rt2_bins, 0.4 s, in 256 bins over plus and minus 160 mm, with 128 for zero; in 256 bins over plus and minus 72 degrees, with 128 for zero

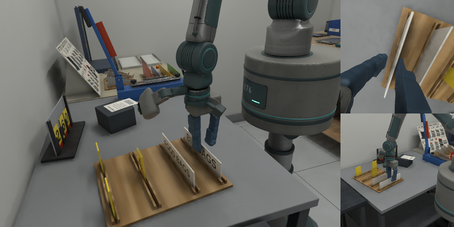R 472 198 57, 0 0 -100, 100 9 0, 26. Base. Camera 700 734 437, -25 -87 -43, -95 30 -7

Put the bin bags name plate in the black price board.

0 127 127 124 128 128 128 238 128 128 128
